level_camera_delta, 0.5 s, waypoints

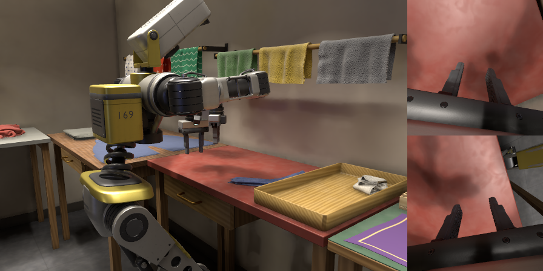R -43 292 1262, 0 100 0, -91 0 -41, 48. L 52 292 1460, 0 100 0, 22 0 98, 39. Base. Camera 1130, 0 18 98, 100 2 0

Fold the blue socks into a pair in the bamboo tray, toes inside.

R500500499500500500500 L501500499500501500500 B483502389
